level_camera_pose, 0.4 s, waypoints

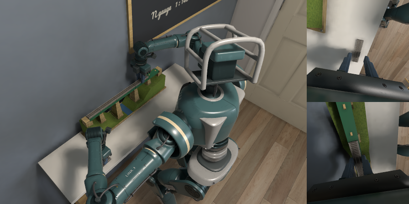R -42 872 938, 0 100 1, 74 1 -67, 23. L -209 977 493, 0 100 0, 78 0 -62, 37. Base. Camera 1034, 3 75 66, 100 -3 0
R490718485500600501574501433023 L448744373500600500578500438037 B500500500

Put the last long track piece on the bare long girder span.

R489718485500600500574500433037 L447753374500600500578500438037
